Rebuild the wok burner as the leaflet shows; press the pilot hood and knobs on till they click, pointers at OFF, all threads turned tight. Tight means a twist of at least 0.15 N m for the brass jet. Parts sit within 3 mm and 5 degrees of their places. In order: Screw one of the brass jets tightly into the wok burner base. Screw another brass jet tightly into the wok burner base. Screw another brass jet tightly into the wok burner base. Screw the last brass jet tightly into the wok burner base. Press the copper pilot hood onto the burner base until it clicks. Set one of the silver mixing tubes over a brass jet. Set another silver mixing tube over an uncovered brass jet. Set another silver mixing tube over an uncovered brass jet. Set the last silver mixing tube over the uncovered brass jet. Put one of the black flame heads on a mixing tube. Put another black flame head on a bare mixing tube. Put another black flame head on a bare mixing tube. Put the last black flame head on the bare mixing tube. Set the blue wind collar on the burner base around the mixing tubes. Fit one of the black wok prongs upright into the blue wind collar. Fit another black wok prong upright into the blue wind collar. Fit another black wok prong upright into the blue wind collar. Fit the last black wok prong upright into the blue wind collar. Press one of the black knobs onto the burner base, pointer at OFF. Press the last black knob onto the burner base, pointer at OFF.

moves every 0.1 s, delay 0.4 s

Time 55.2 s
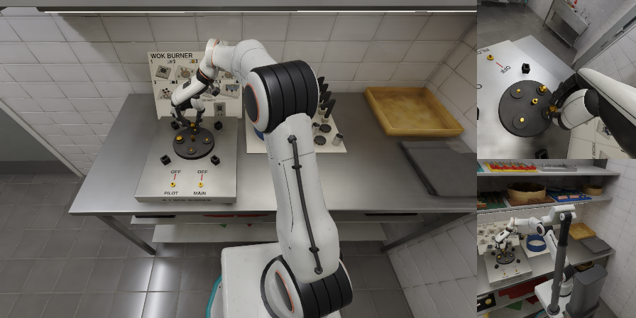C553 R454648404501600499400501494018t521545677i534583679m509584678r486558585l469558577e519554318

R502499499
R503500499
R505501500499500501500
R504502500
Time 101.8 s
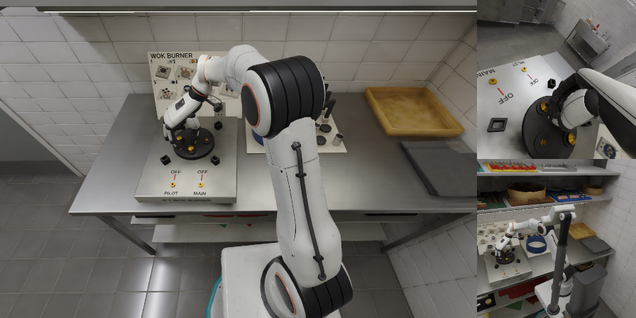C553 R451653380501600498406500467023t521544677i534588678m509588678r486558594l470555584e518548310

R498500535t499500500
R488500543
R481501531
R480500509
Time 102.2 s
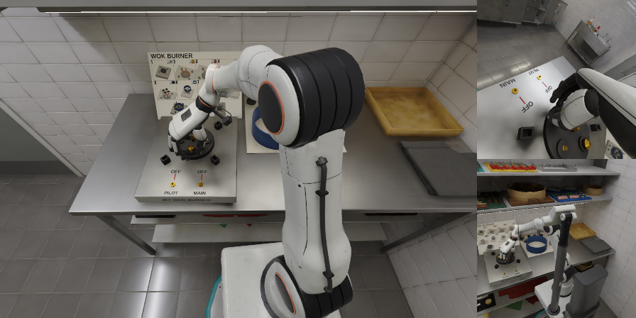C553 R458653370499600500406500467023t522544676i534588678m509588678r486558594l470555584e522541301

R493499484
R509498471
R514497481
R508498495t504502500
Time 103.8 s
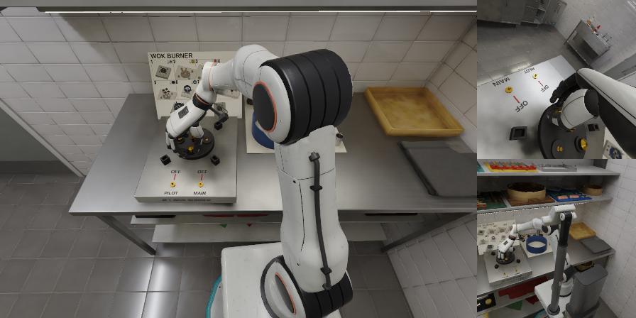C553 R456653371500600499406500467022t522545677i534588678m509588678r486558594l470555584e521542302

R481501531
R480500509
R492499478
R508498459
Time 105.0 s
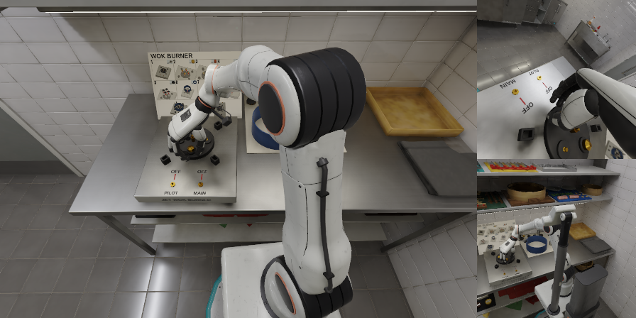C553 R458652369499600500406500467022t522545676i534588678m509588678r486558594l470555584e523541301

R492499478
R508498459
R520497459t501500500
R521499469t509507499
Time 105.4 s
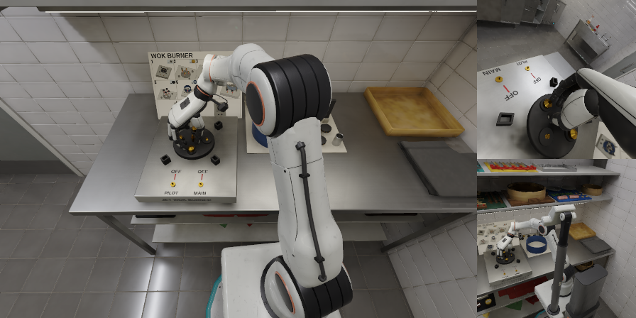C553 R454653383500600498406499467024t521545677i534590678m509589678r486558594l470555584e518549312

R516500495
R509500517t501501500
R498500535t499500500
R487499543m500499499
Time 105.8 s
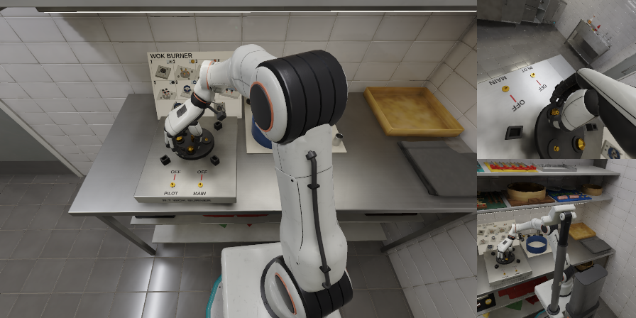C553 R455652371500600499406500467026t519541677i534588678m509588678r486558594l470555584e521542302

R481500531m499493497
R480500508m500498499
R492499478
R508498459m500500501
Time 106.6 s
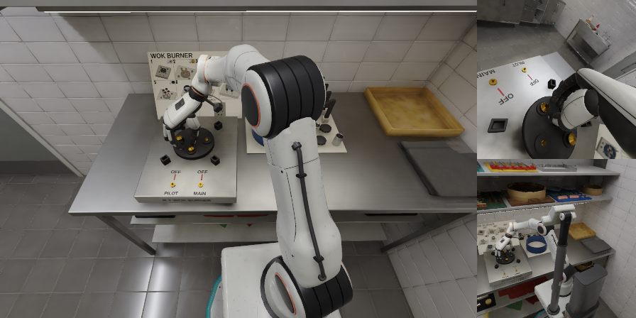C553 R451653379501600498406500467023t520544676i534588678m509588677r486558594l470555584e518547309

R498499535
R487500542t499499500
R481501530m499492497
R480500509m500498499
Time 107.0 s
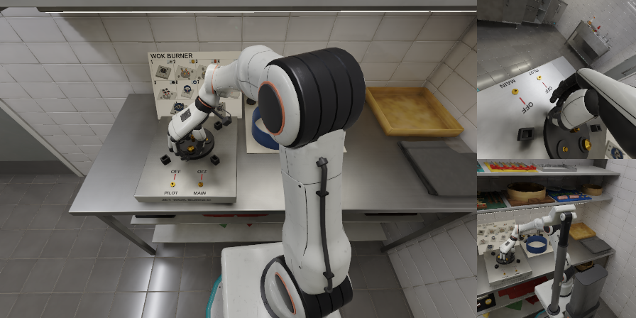C553 R458652370500600500406500467023t522545677i534588678m509589678r486558594l470555584e522541301

R493499484
R509498471m500501500
R514498480
R508499494t505503499
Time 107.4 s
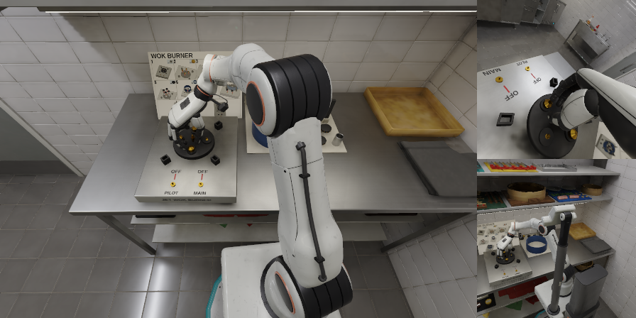C553 R454653383500600498406499467024t521544677i534590678m509589678r486558594l470555584e518549312

Rt504504499
Rt502504499
R501499499
hold
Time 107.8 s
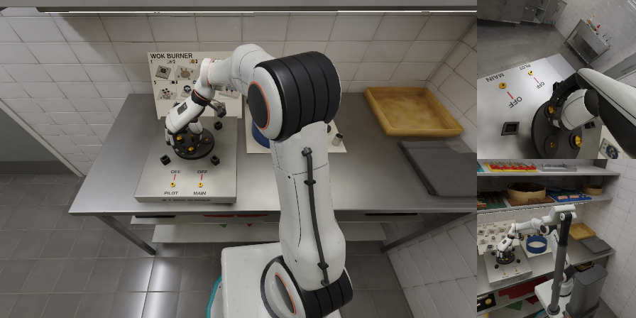C553 R454652376500600500406500467026t519541677i534588678m509589678r486558594l470555584e520545306

Rt500501500i500497500m500497500
R501501499t499500500i500495500m500495500
R501502499i500495500
R501502499i500495500m500495500
Ri500494500m500496500
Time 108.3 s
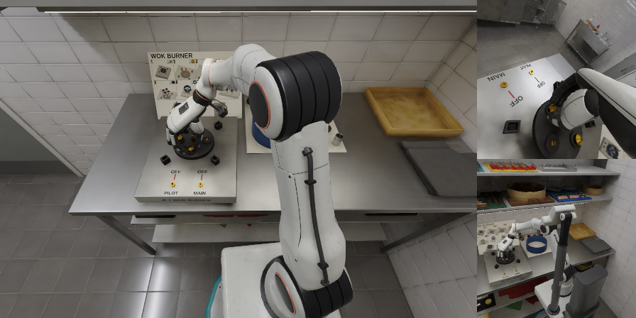C553 R455653377500600499406500467024t522543677i534588678m509589678r486558594l470555584e520545307

Ri499500500m500496501
Rt501514497i498495498m500496498r500500498l500500499
R502501500500503500500t502527491i497489495m499491495r500500496l501500496
R502501500500506500500t503537486i497483493m499487492r500500496
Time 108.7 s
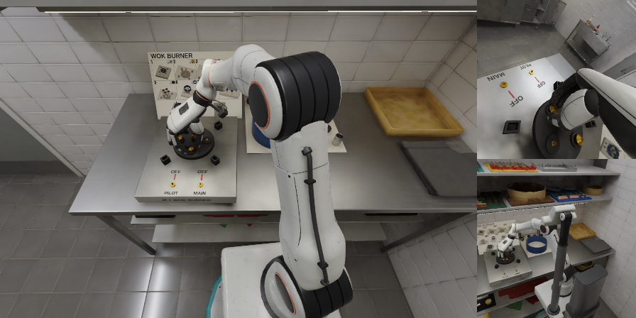C553 R455653377500600499406499467020t522542677i534583678m509583678r486558594l470555584e520545307

R502500500501510499500t503535487r500500496l501501496
R501500500501514499500i497483494m499486494r500500496l501501496
R501500500501515500500t504533488r500500496
R501500500501516500500r500501496l500501497
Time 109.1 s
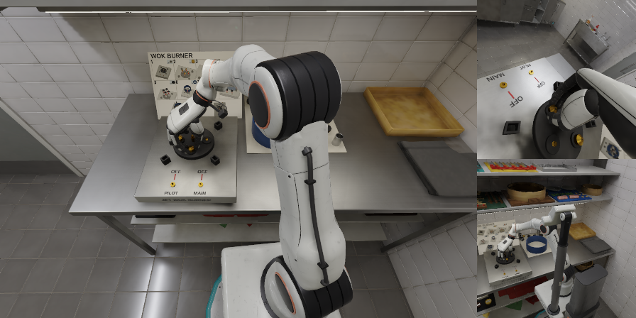C553 R455653377500600499405499469016t522544677i533581678m509581677r486558592l470555583e520545307

R501500501501516500500t507533488r500501496l500501497
R501500501501515500500
R501500501500512500500t509534488m500485493r499501496l500501497
R501500501501508500500
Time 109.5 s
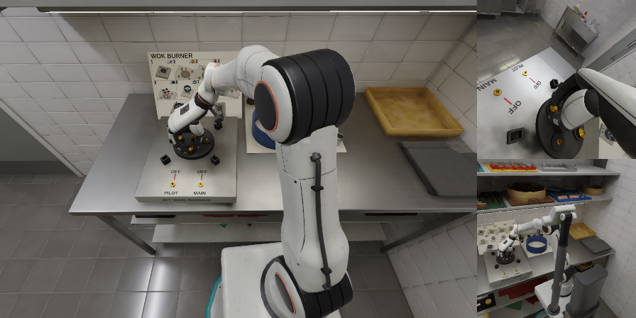C553 R455653377500600499401500487014t519545676i534580678m508582677r486557587l470556578e522542302

R501500501501504500500
Rt510534488r500502499l500501499
hold
hold
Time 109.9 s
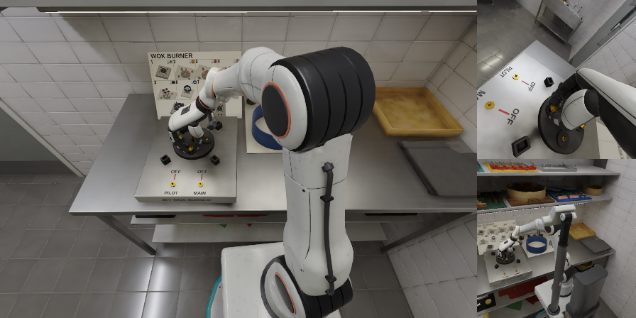C553 R455653377500600498400500508014t517546676i534580678m508582677r486558582l470558574e523539297

R501500500500504500500t511534488i496484493r499501499
R501500500500508500500
R501500500501512500500
R501500500501516499500t512534487
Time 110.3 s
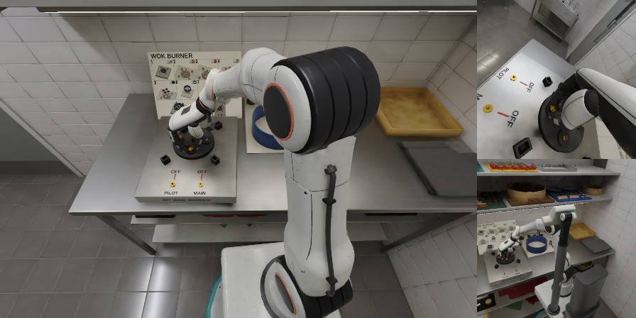C553 R455653377500600499401500511014t517546676i534580678m508582677r486560580l469559572e524539296

R501500500500518499500
R501500500500517500500t513533488i495482493
R501500500501514500500
R501500500501510499500
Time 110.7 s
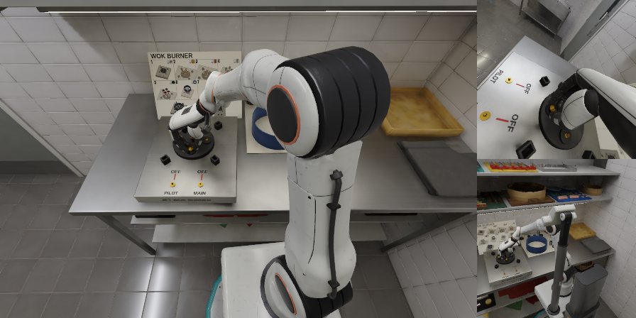C553 R455653377499600499403500525013t517546676i535580678m508581677r485561579l469559572e524538294

R501500499501505499500t515534487
hold
hold
R501500500500501500500t512525492i497486494m500489495
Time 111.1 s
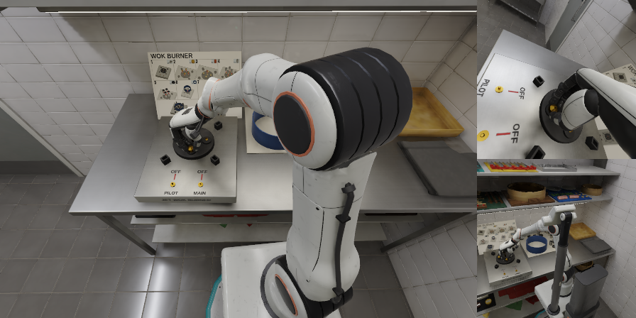C553 R455654377500600499411500545013t517546676i534581678m508581677r485561579l469559572e525536289

Rt504509498i499495498m500496498
Rt500499500i500501500m500501500
Rt500499500i499502500m500501500
Rt501499500i499502500m500502500
Rt501498500i500502500m500503500
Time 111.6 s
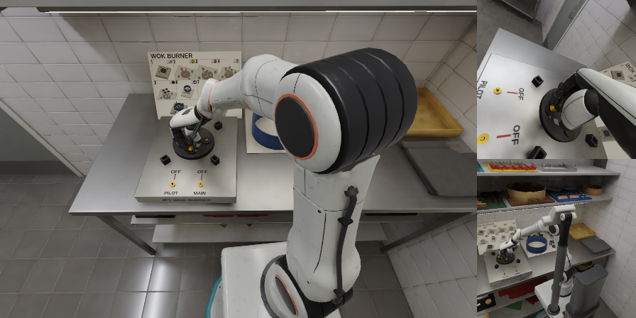C553 R455654377500600499412500547014t517546676i535581678m509581677r485561579l469559572e525535287

Rt501495500i500506500m500507501r500499502l500499502
Rt503496500i500509500m500509501r501496504
Rt503499500i499506500m500509502r500498508l501497507
Rt503502500r500499506l501499504
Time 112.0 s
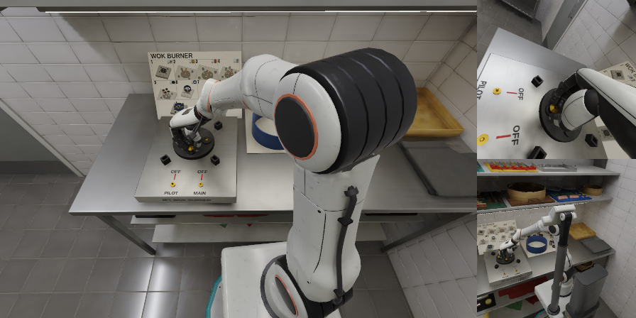C553 R455654377500600499412500548019t516543676i534584678m508583676r485561579l469559572e525535287

Ri500499500m501500501r500500504l501498507
Ri500499500r500500503l501499506
Rm500498500r500500503
Rr500500503
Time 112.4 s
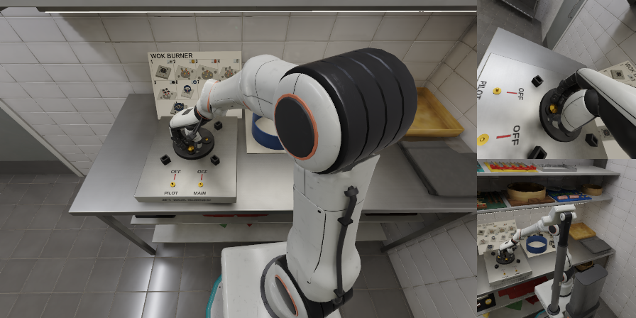C553 R455654377500600499412500548031t520540676i534592678m508592678r486558586l469557577e525535287

Rr500500503l501500501
R501499499500497500500r500500503
R501499499500493500500
R501499499500488500500
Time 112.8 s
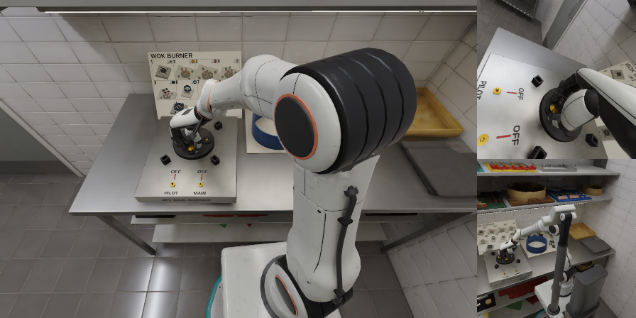C553 R455654377500600499412500548028t521542676i534591678m509591678r486558590l469556584e525535287

R501499499500482500500
R501499499500477500500
R501498499499473500500
R501498499499472500500
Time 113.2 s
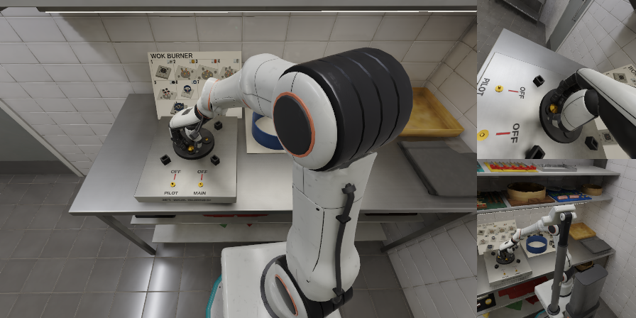C553 R455654377500600499409500542028t521541676i534591678m509591678r486557594l470556584e525536288

R501499499499473501500
R501499499499476500500
R502499500499479500500
R501499499499485500500
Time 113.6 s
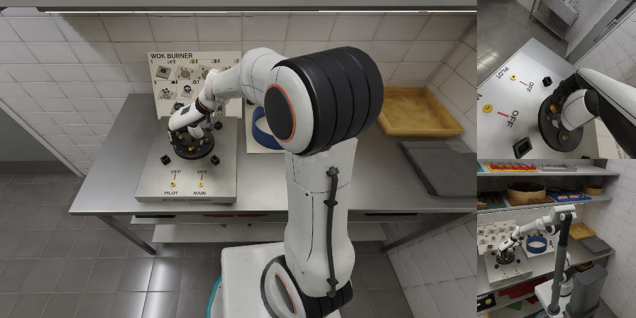C553 R455653377501600500400501507028t521541676i534591678m509591678r486557594l470556584e524539295

R501499499499491500500
R501499499499496500500
R501499499
hold
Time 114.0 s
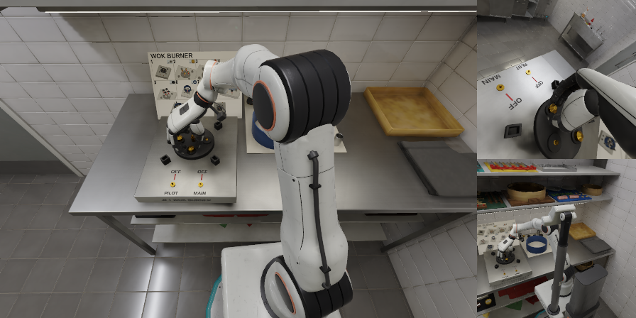C553 R455653377500600500404500472028t521541676i534591678m509591678r486557594l470556584e521543304

hold
R501500499t501504501i500495500m500494500
R501502499499500500500
Rt500504500i500494500m500494500
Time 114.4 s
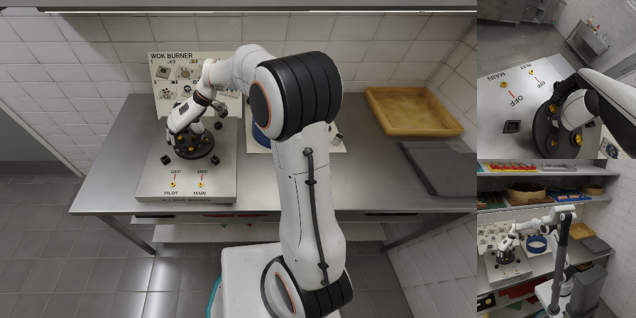C553 R455653377500600499406500467028t521541676i534591678m509591678r486557594l470556584e520545306

Rt500499500i500494500m500499500
Rt500499499i500494500m500499499
Ri500494500
R502499499501502500500t501510498i499497499m500495498r500500499
R502499500501506500500t502523494i498492496m500490496r500500496l500501497
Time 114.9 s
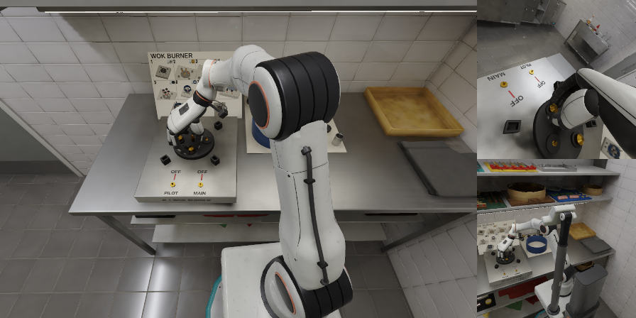C553 R455654377500600498406499467021t521543677i534585678m509587679r486557594l470556584e520545307

R502499500500510500500t503533489i497487494m499484493l501500496
R502499500500514500500t504533489i497485494m499482492r500500496l501501496
R501499500501516499500t504525492i498490496m499485493r500500496l501501496
R501499500501516499500r500501496
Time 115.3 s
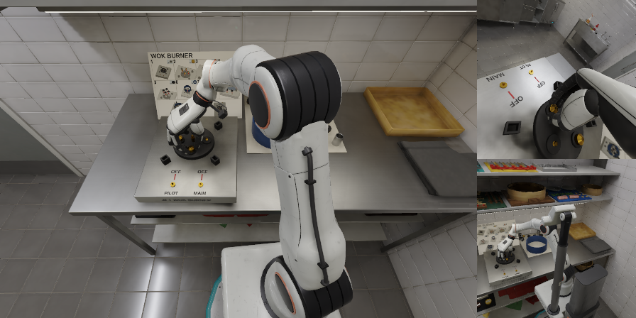C553 R455654377500600499405500469019t521544677i534582679m509586678r486557593l470556584e520545307

R501499500501516500500t507524492m499484493r500501496l500501497
R501499501501515500500t508527491i497489496m499482492r500501496l500501497
R501499501501512499500t510531489i497487495m499480491r500501496l500501497
R501499500501508499500t511534488i496485494m499479490r500501496l500501497
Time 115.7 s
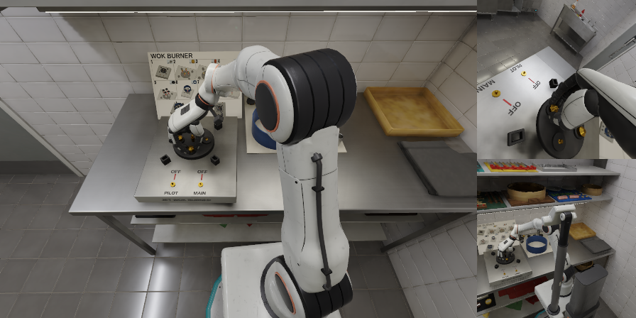C553 R455654377500600498401500490017t518546676i534581678m509587679r486557587l470557579e522542303

R501499500501504500500t512534488r499501497l500501497
Rt513534488r499502498
R501499501
hold
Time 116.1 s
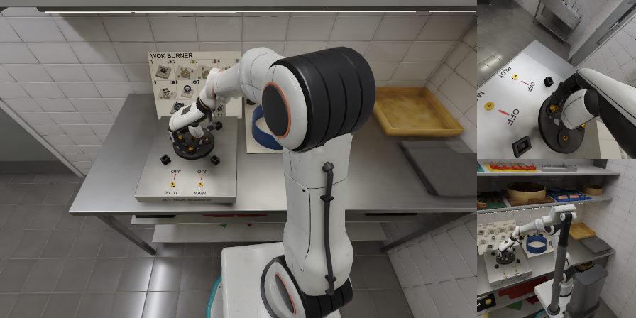C553 R455654377500600498400500509016t516546676i534580677m508587679r486559582l469558575e523540298

R501499501500501499500t515534487r500501499
R501499501500504499500
R501499501500508499500
R501499501501513499500
R501499501501516499500t516534487m500478489
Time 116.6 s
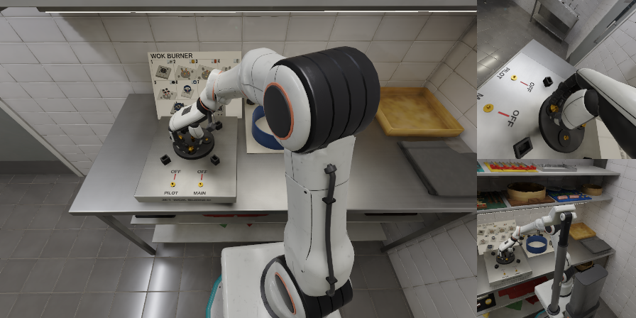C553 R455654377499600499401499511016t515546676i534581677m508587679r486560580l469559572e524539297

R501499500501518499500
R501500499500518499500
R501500498500514499500
R501500498501509499500t515534487i496483493
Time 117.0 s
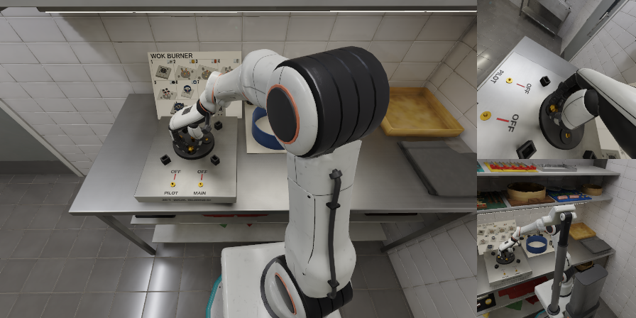C553 R455654377499600498403500524017t516546676i534581678m508587679r486561579l469559572e524538294

R501500498501505499500
Rt517534487m497478489
hold
hold
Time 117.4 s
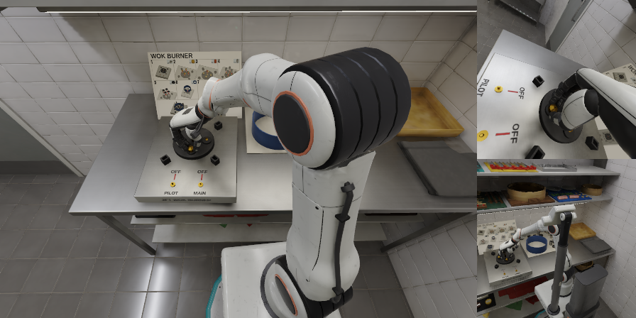C553 R455654377499600499411500545017t517546676i534582678m510587679r486561579l469559572e525536289

Rt509518495i498492497m500489495
Rt499500500i500499500m501500500
Rt500499500i500501500m501501500
Rt500498500i500501500m501502500
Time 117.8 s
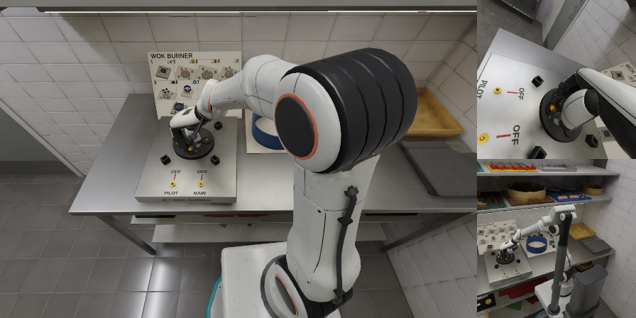C553 R455654377500600500412500547016t517546676i534581678m508586678r486561579l469559572e526535287

Rt501498500i500502500m501503500
R502499500t501498500i500503500m501504500
Rt502494500i500511500m500507500r500498505l501498504
Rt503496500i500512500l500498505
Rt503498500i499508500m500503499r500496506l501498508
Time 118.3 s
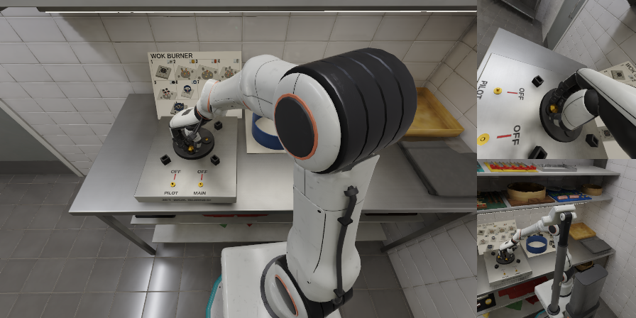C553 R455654377500600499412500548021t516543676i534583678m509588679r486561579l469559572e525535288

Ri499501500r500499507l501498506
R501498499t502500500r500499506l500500504
R501497499r500501505l500500502
R501497499m500499500r500500503l500500503
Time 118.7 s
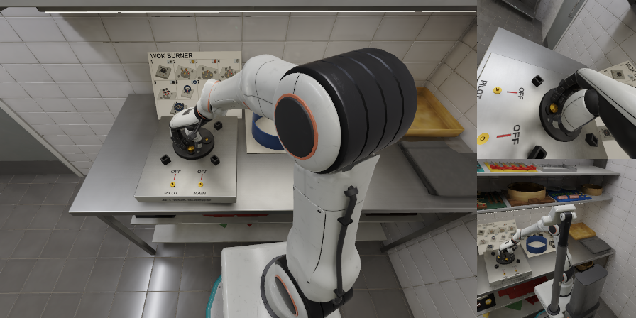C553 R455654377500600499412501548035t519538676i534595678m509595678r486559584l469557577e526535287

Rr500500503l501500502
Rl501499502
hold
hold
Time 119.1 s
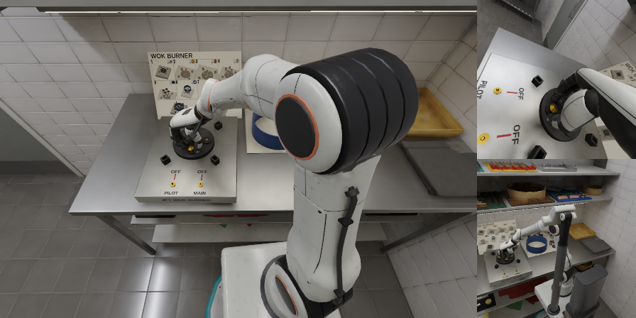C553 R455653377500600499412501548035t521539676i533594678m509595678r486557592l469556582e526535287

R501492500t500494500i500506500m500507500
R503485499500501500500t500488500i500512500m500512500
R511478498500504500500t500484500i500516500m500516500
R522476495499507500500t500483500i500517500m500517500
R539482493500512500500t500483500i500517500m500517500
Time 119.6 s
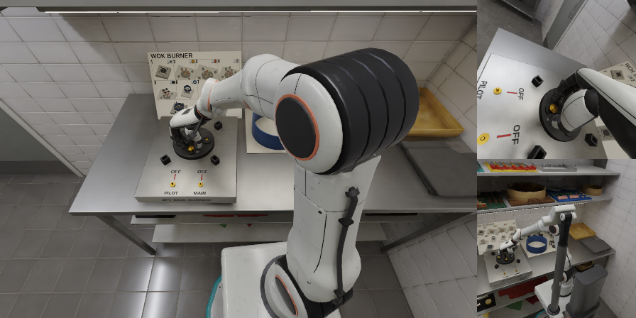C553 R455653377500600499412501548035t521538676i533595678m509594678r486557594l470555585e526535287

R555491491500518500500t500483500i500516500m500517500
R562497490500520500500t500483500i500516500m500516500
R564500492500521499500t500488500
R563501500499521498500
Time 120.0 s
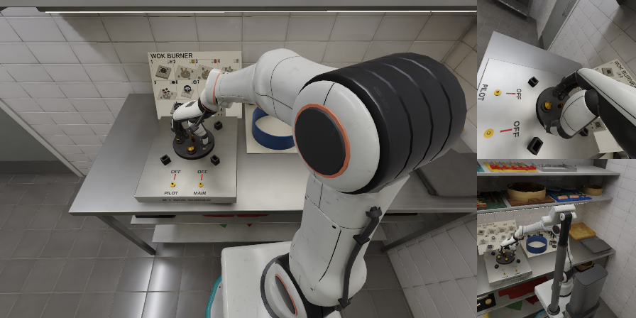C553 R462644376500600499416500555075t521519677i533615678m509615678r486557594l470555585e529533281

R561501512499521498500
R554501528499521498500
R544501542499519498500
R532501554500515497500
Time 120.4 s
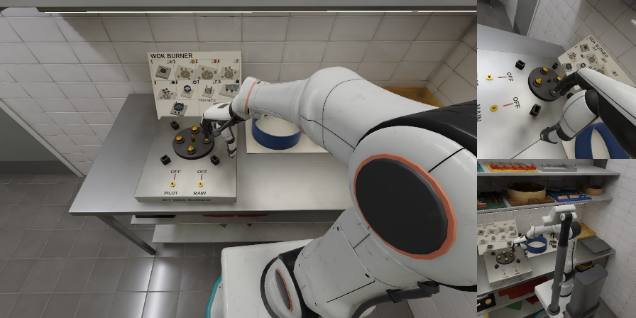C553 R488643373498600500437499578113t521499677i533633678m509633678r486557594l470555585e537531265

R522500560500512497500
R516500562501511498500
R513500562502510499500
R513500562502510499500
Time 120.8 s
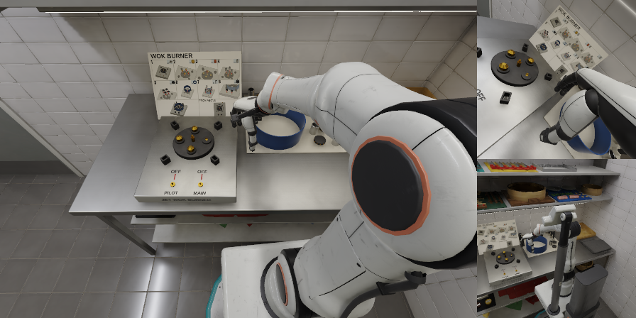C553 R508643387498600498462501593114t521498677i533634678m509634678r486557594l470555585e537531266

R513500562502510499500
R512500561502510499500
R511499558502510499500
R510499554503509499500
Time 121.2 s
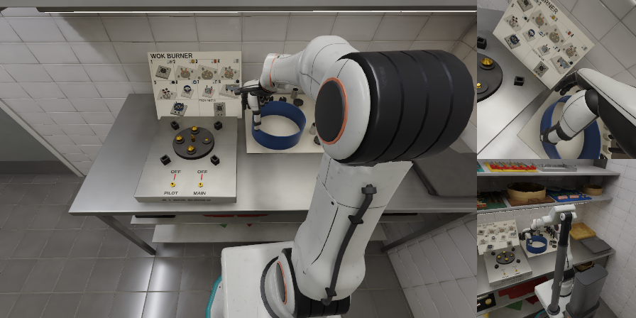C553 R515643413499600497478502597114t521498677i533634678m509634678r486557594l470555585e536535287

R510500551503508499500
R509500547502507499500
R509501545502507499500
R508505541502507499500
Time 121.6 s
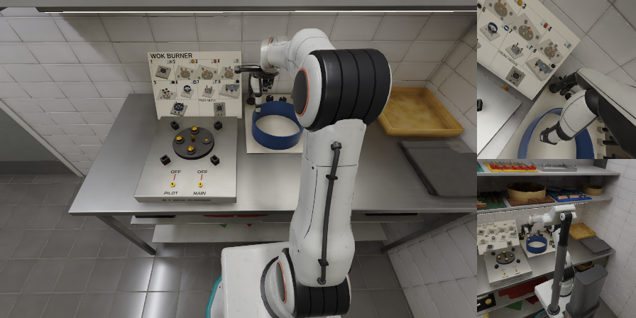C553 R521643439499600497492503600114t521498677i533634678m509634678r486557594l470555585e535544308

R508511538502506500500
R507521536502506500500
R507531532502505500500
R504538523502503499500
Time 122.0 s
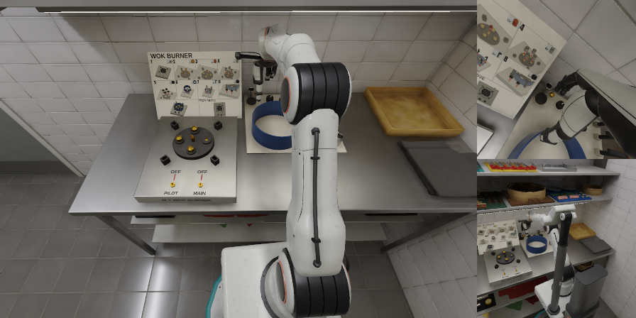C553 R525644459499600497503503600114t521498677i533634678m509634678r486557594l470555585e534557325

R502539513502502499500
R500531505
R500520501
R500509500
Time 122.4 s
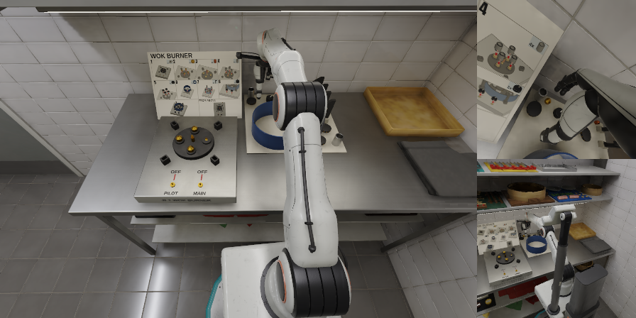C553 R528654474499600497511503599114t521498677i533634678m509634678r486557594l470555585e534574338

hold
hold
hold
R500503499501501500500
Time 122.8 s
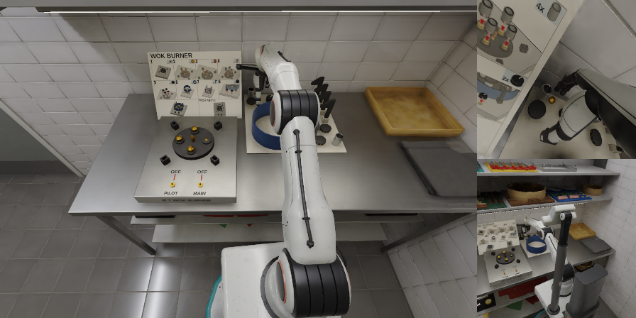C553 R528665476500600498513502599114t521498677i533634678m509634678r486557594l470555585e534582342

R500507499501502501500
R500511499500502501500
R501511499500502500500
R500510500
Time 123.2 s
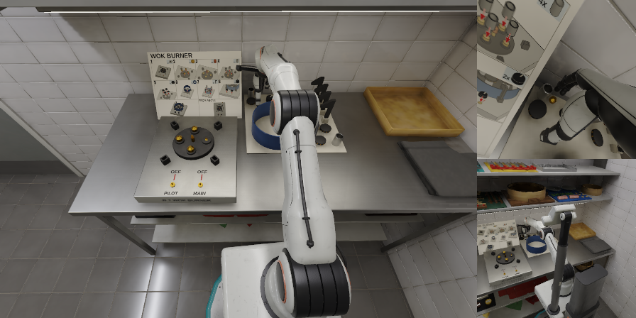C553 R528666477500600499513501599114t521498677i533634678m509634678r486557594l470555585e534582342

R500507500
R501504499
hold
hold
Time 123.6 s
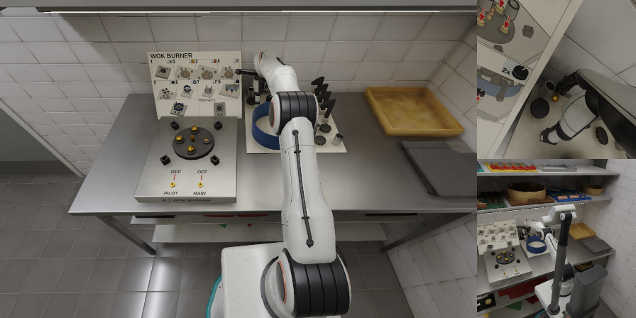C553 R528671477499600499516501599114t521498677i533634678m509634678r486557594l470555585e534583343

hold
Rt500503500i500497500m499497500
R500499498t500509500i500491500m500491500
Rt500512500i500488500m500488500
R501499498t500512500i500488500m500488500
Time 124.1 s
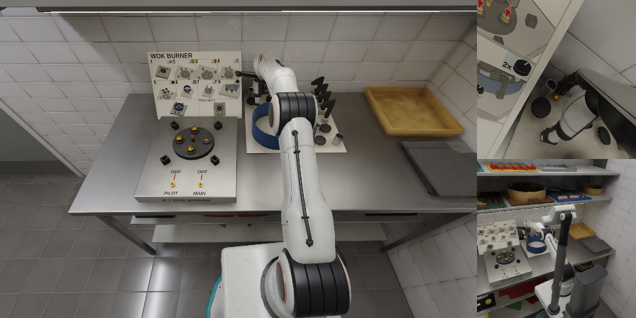C553 R528673477499600500516501599114t521498677i533634678m509634678r486557594l470555585e534584343

R501499498t500511500i500488500m500488500
Rt500510500i500488500m500488500
R501499498t500510500i500488500m500488500
R501499498t500510500i500488500m500488500
